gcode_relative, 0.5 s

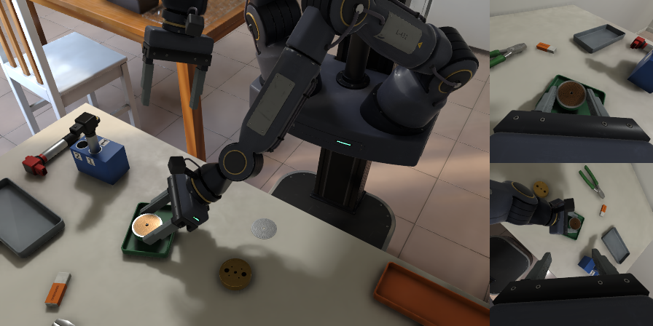R 488 -191 234, 42 1 -91, 73 -60 33, 79. L 619 -171 31, 56 -59 -57, -72 -69 0, 57. Camera 968 245 694, -62 -36 -70, -51 86 0

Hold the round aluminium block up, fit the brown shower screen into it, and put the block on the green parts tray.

T2 G91 G1 X-0.7 Y-0.1 Z-10.1 A0.1 B-0.2 C0.1 S47.4
